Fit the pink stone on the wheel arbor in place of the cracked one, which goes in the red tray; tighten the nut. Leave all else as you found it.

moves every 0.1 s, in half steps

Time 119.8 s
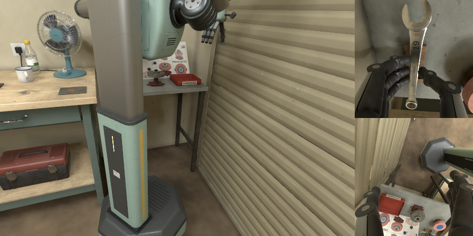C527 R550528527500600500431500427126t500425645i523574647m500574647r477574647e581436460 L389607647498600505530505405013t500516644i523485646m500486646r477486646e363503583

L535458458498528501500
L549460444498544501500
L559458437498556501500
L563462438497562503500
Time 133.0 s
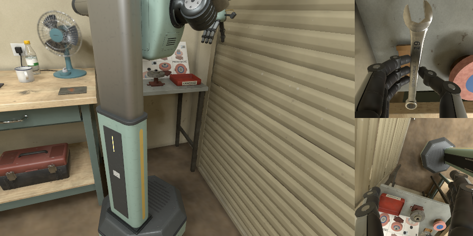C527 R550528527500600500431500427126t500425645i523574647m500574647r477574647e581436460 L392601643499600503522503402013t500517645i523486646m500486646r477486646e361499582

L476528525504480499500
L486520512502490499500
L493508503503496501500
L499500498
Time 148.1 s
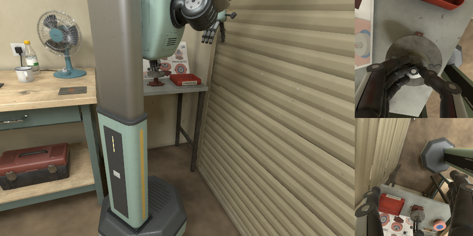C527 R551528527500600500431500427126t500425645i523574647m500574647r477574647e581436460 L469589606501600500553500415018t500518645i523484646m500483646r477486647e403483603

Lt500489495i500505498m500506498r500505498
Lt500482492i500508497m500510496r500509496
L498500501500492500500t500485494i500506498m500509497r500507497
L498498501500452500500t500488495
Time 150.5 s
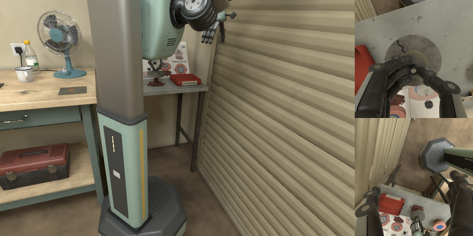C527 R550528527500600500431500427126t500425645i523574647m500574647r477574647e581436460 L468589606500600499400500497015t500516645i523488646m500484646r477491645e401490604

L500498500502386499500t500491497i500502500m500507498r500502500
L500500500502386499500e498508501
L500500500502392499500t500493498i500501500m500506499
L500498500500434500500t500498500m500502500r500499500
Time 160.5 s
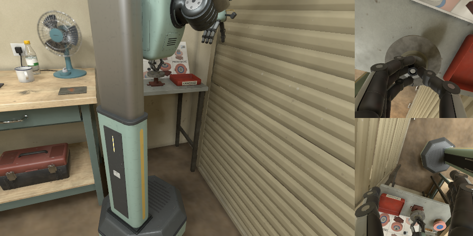C527 R551528527500600500431500427126t500425645i523574647m500574647r477574647e581436460 L469589606500600501583500555014t500515644i523493643m500483647r477493643e402486604

L499498496500386500500t500490496m500512496
L499498496500386500500t500491497i500498501r500498501
L499498496502386499500t500492497m500511497
L499498496502388499500t500493497i500498501m500510497r500498501e498508501
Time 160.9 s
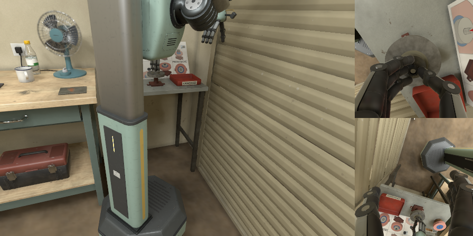C527 R551528527500600500431500427126t500425645i523574647m500574647r477574647e581436460 L468589606500600500502500600015t500516644i523491644m500483647r477492644e401489604

L500498496500388500500
L500498496500388500500t500494497i500498500m500509497r500498500
L501498497502388499500t500494498i500498500
L501498497503388501500e501506502
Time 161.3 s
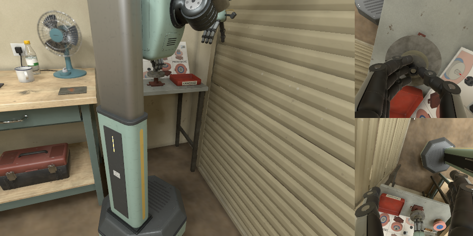C527 R550528527500600500431500427126t500425645i523574647m500574647r477574647e581436460 L468589606500600500426500568015t500516644i523489645m500484647r477490645e400491604

L501500497501386502500t500492497i500501500m500509497e505496502
L502498499500388500500t500491497m500510497r500501500e504490500
L499498498502390499500
L499498498502388499500t500490497i500501500e502508499
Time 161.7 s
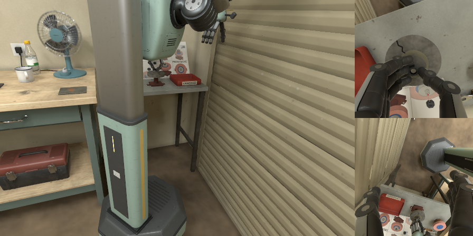C527 R551528527500600500431500427126t500425645i523574647m500574647r477574647e581436460 L468589606500600499400500490015t500516644i523490645m500484647r477490645e400490603

L500500500502388499500m500511497r500501500
L500500500502394499500t500492497e500508500
L500496500500434500500t500493497m500509497
L500494500500478500500i500499500r500499500e504488500
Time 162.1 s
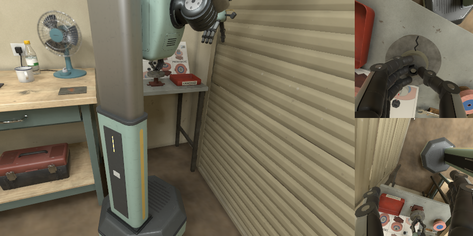C527 R551528527500600500431500427126t500425645i523574647m500574647r477574647e581436460 L468589606501600499424500435015t500516645i523491645m500484648r477491645e400492603

Lt500495498m500508497r500498501
Li500498501m500509497
hold
hold
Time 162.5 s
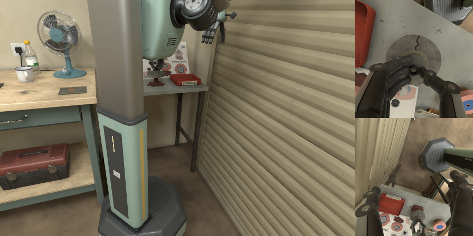C527 R551528527500600500431500427126t500425645i523574647m500574647r477574647e581436460 L468588606501600499424500435015t500516645i523489645m500484647r477489645e400490603

L500484500t500492498i500501500m500509497r500501500e506484500
L499472496t500492497e501468497
L486472486m500510496
L469482471t500492497i500501499m500511496r500501499
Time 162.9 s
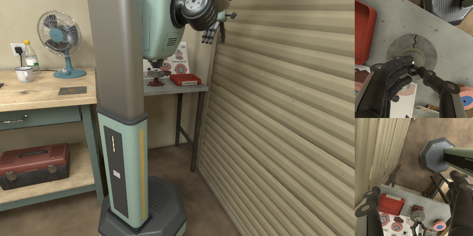C527 R551528527500600500431500427126t500425645i523574647m500574647r477574647e581436460 L467584605501600500424500435015t500516644i523490645m500483648r477490645e399486603

L450494456
L435508444
L429524440
L429534442e443524476
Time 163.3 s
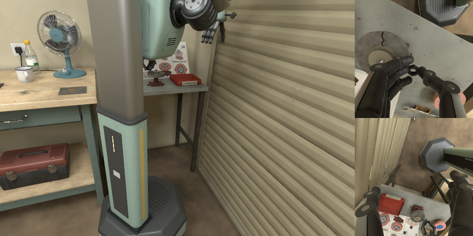C527 R550528527500600500431500427126t500425645i523574647m500574647r477574647e581436460 L453587593501600500424500435015t500515644i523491644m500483648r477491644e386489598

L435546444
L440554447
L447564454
L458570465
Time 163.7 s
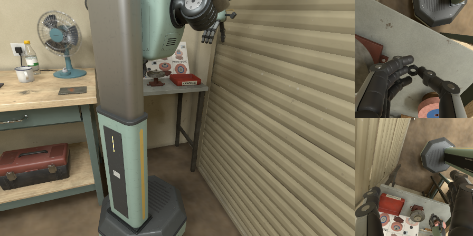C527 R551528527500600500431500427126t500425645i523574647m500574647r477574647e581436460 L441598584501600500424500435015t500515644i523491644m500483648r477491644e375496593

L473566476
L486556486
L495544493
L499532498500500500500
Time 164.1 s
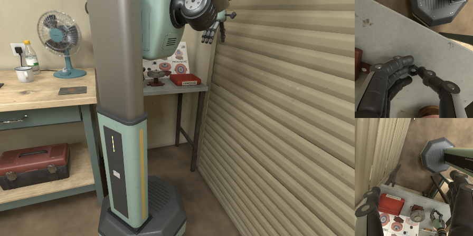C527 R551528527500600500431500427126t500425645i523574647m500574647r477574647e581436460 L438612581500600499424500435015t500515644i523491644m500483648r477491644e374502592

L501516497
hold
hold
L499498498
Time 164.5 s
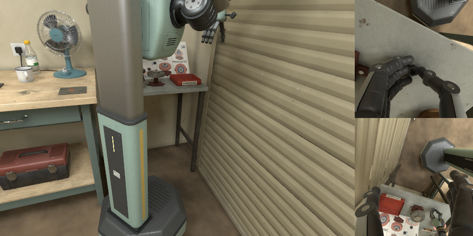C527 R551528527500600500431500427126t500425645i523574647m500574647r477574647e581436460 L438613581500600499424500435015t500515644i523491644m500483648r477491644e375502593

L499502498
L499504498
L501506497e502512499
L501508497e497514499
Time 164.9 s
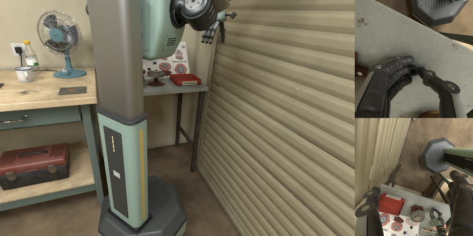C527 R551528527500600500431500427126t500425645i523574647m500574647r477574647e581436460 L438615581500600499424500435014t500515644i523491644m500484647r477491644e375504593

L499506498e502508499
L499498498e505498502
hold
L499498498
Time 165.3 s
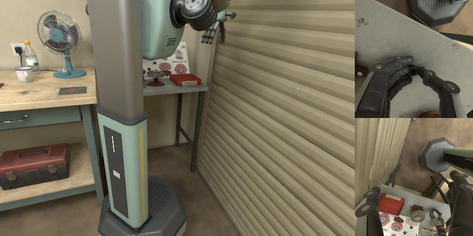C527 R551528527500600500431500427126t500425645i523574647m500574647r477574647e581436460 L438615581500600499424500435015t500515644i523491644m500483647r477491644e375504593

hold
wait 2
Lt500496499m500507498
Lt500499500m500501500
Lt500501500m500499500
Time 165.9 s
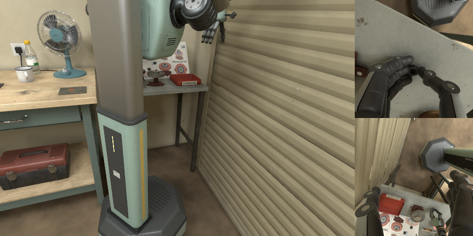C527 R551528527500600500431500427126t500425645i523574647m500574647r477574647e581436460 L438614581500600499424500435016t500516645i523491644m500483648r477491644e375504592

Li500499500r500499500
Lt500501500i500498500m500499500r500498500
Lt500501500i500497500m500499500r500497500
Lt500505499i500495500m500495499r500495500
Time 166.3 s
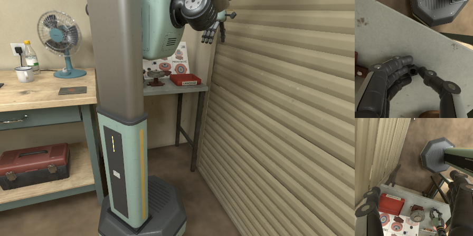C527 R551528527500600500431500427126t500425645i523574647m500574647r477574647e581436460 L438614581501600499424500435019t500517645i523489644m500482648r477489644e375504592

Lt500507499i500491501m500494499r500491501
Lt500505500i500492502m500496499r500491502
Li500494502m500499500
L499488498i500496501m500501500r500496501
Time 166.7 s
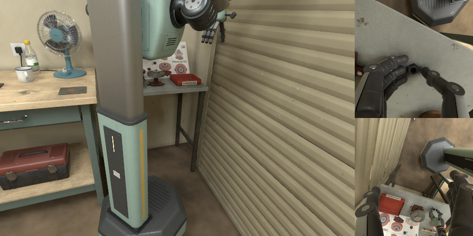C527 R551528527500600500431500427126t500425645i523574647m500574647r477574647e581436460 L438615581501600499424500435029t500523644i523481646m500477647r477480646e375504593

L499468498
L504442494500502500500t500504500i500495500m500498500r500496500
L513422488500506500500t500507500i500493500m500494500r500493500
L521408487500510500500t500510500i500490500m500491500r500490500
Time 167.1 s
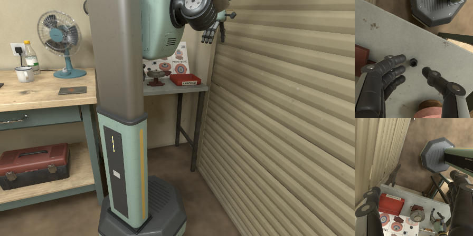C527 R550528527500600500431500427126t500425645i523574647m500574647r477574647e581436460 L439603580501600499423500436033t500526645i523475646m500475647r477476646e373500591

L530402490501512502500t500511500i500489500m500489500r500489500
L542404496501516502500t500512500i500488500m500489500r500488500e540450525
L554410506501518502500t500512500i500488500m500488500r500488500e558432531
L565426521501518502500t500513500i500488500m500488500r500488500e568424531
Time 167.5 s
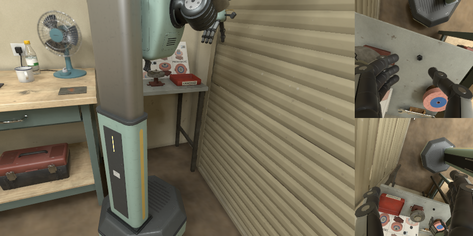C527 R550528527500600500431500427126t500425645i523574647m500574647r477574647e581436460 L447583580501600500416501446059t500538645i523462647m500462647r477462647e380490595

L570452539500518500500t500513500i500489500m500488500r500488500e568440524
L572478555500518500500t500513500i500489500m500489500r500488500e570462524
L567504570500516500500t500512500i500489500m500489500r500489500e567486523
L557522576500516500500t500512500i500488500m500489500r500489500
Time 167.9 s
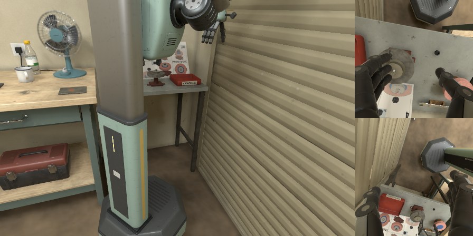C527 R551528527500600500431500427126t500425645i523574647m500574647r477574647e581436460 L462577591500600500410500457087t500553645i523448647m500448647r477448647e394481600

L539530575500512500500t500512500i500488500m500488500r500489500
L521530563502508499500t500511500i500489500m500488500r500489500
L506526541502506499500t500511501i500489500m500489500r500489500
L499516520t500510500i500492500m500489499r500492500
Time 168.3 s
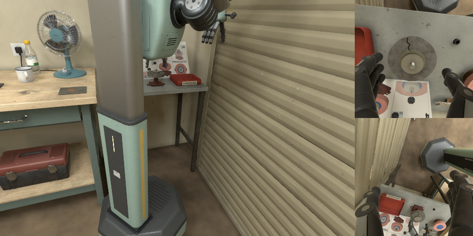C527 R551528527500600500431500427126t500425645i523574647m500574647r477574647e581436460 L468584605500600500407499464116t500566645i523433647m500433647r477433647e401484603

Lt500506501i500493500r500493500
L499500498t500506499
hold
Lt500503499
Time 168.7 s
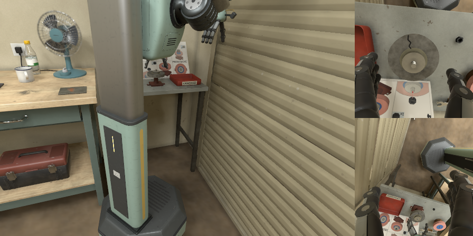C527 R551528527500600500431500427126t500425645i523574647m500574647r477574647e581436460 L468585606500600500407500464127t500574645i523426647m500426646r477426647e401484603

hold
L499500498
L499512498
L501528497
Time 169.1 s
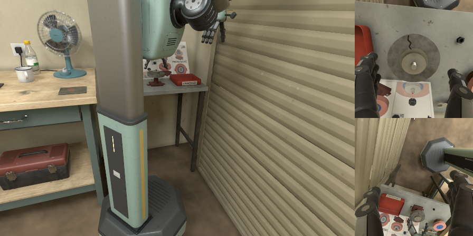C527 R551528527500600500431500427126t500425645i523574647m500574647r477574647e581436460 L468587606500600500407500464127t500576645i523426647m500426646r477426647e401485603

L501536497
L502536499e515512505
L499530498
L499524498
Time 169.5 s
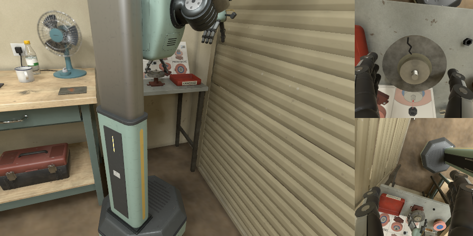C527 R551528527500600500431500427126t500425645i523574647m500574647r477574647e581436460 L469594606500600500407500464127t500576645i523426647m500426646r477426647e403488604

L497520497
L499518496
L499510498
hold
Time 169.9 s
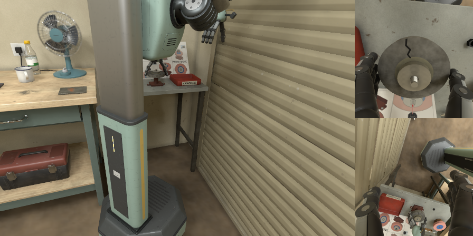C527 R551528527500600500431500427126t500425645i523574647m500574647r477574647e581436460 L469598606500600500407500464127t500576645i523426647m500426646r477426647e404490604

hold
Lt500498501i500501500m500503501r500501500
Lt500494501i500505500m500506501r500505500
Lt500495500m500506500
Lt500499500i500504500m500504500r500504500
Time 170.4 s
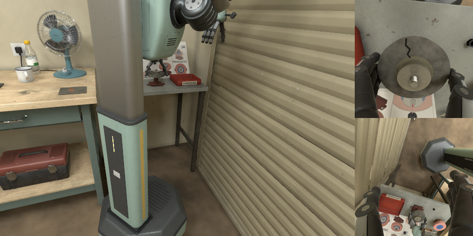C527 R551528527500600500431500427126t500425645i523574647m500574647r477574647e581436460 L468598606500600500407500464124t500572645i523431647m500430647r477431647e404490604

Lt500503500i500504500m500499500r500504500
hold
Li500503499r500504499
Li500503499r500503499
Li500504500r500504500
Li500505500r500501500
Lt500496502i500502501m500502501r500503501
Lt500483505i500507501m500509502r500509501
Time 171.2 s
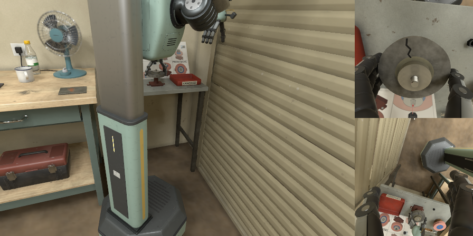C527 R551528527500600500431500427126t500425645i523574647m500574647r477574647e581436460 L469598606500600500407500464127t500575645i523438647m500430647r477437647e404490604

Lt500471507i500514502m500515504r500515502
Lt500467506i500518502m500516503r500518502
Li500519502m500517503r500519502
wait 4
L502500499
hold
hold
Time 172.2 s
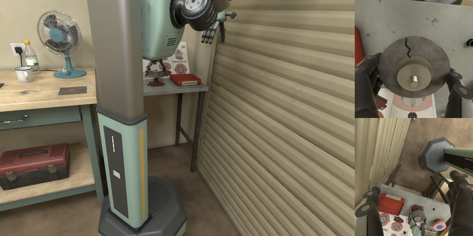C527 R550528527500600500431500427126t500425645i523574647m500574647r477574647e581436460 L469598606500600500407500464122t500571646i523438647m500432647r477438647e404490604

L502484499
L502466499
L501452497
L501444497
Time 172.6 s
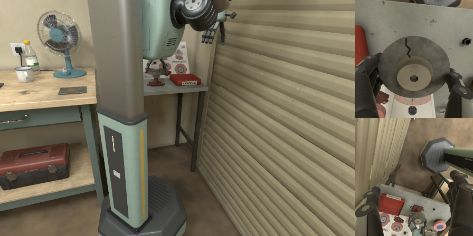C527 R551528527500600500431500427126t500425645i523574647m500574647r477574647e581436460 L469592606500600500407500464122t500571646i523438647m500432647r477438647e403488604

L506444500
L517442504
L538454515e534476504
L560468525e561478508
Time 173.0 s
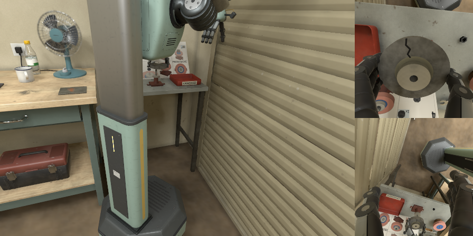C527 R550528527500600500431500427126t500425645i523574647m500574647r477574647e581436460 L474582609500600500407500464122t500571646i523438647m500432647r477438647e405483604

L577486531e584490509
L588496536e594498508
L590506537e597506504
L588512536e599514499
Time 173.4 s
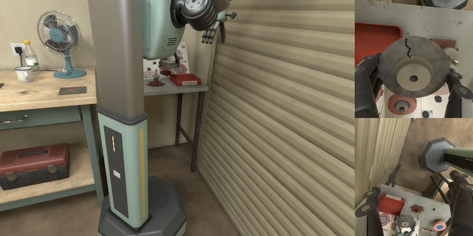C527 R551528527500600500431500427126t500425645i523574647m500574647r477574647e581436460 L491583616500600500407499464122t500571646i523438647m500432647r477438647e424482605

L585520535e595520494
L584524537e601526488
L581528534e600530481
L578534533e600536475
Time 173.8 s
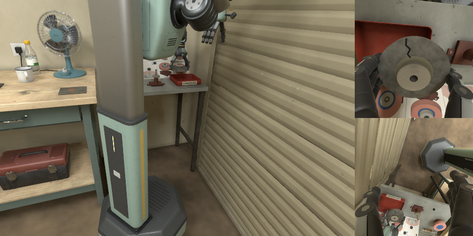C527 R551528527500600500431500427126t500425645i523574647m500574647r477574647e581436460 L512591625500600499407499464122t500571646i523438647m500432647r477438647e445488603

L570538530e596540470
L557538523
L533530513504498499500
L514520507
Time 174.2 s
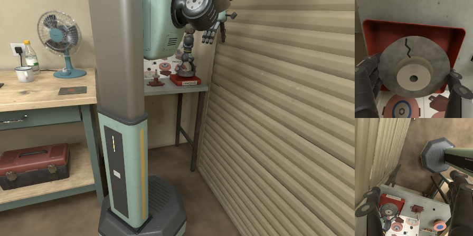C527 R551528527500600500431500427126t500425645i523574647m500574647r477574647e581436460 L523600630500600500407500463122t500571646i523438647m500432647r477438647e462497597

L499508503502500499500t500471505m500518504r500519502
L496498500
hold
hold
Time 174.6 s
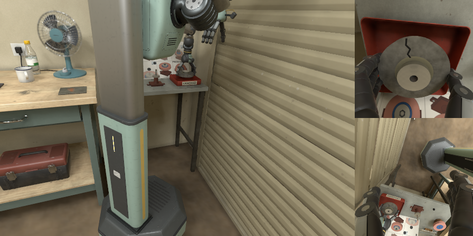C527 R551528527500600500431500427126t500425645i523574647m500574647r477574647e581436460 L523601630500600500407500464122t500571646i523438647m500432647r477439647e463498596

hold
hold
hold
L494492496
hold
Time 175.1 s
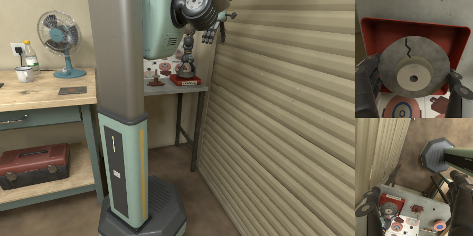C527 R551528527500600500431500427126t500425645i523574647m500574647r477574647e581436460 L523601630500600500407500464122t500571646i523438647m500432647r477439647e463498596

hold
hold
L499510498
L499526498
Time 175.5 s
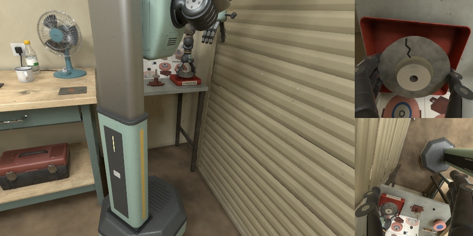C527 R551528527500600500431500427126t500425645i523574647m500574647r477574647e581436460 L523602630500600500407500464122t500571646i523438647m500432647r477439647e463499596

L499536496
L497534497
L497526497
L497514499
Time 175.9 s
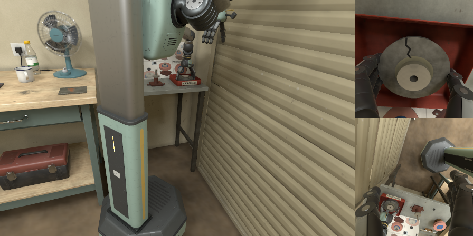C527 R551528527500600500431500427126t500425645i523574647m500574647r477574647e581436460 L523611630500600500407500464122t500571646i523438647m500432647r477439647e465505595

L497508497
L497508497t500479505i500514502m500513503r500514502
L497504497t500493502i500505501m500504501r500505501
Lt500501500i500499500m500499500r500499500
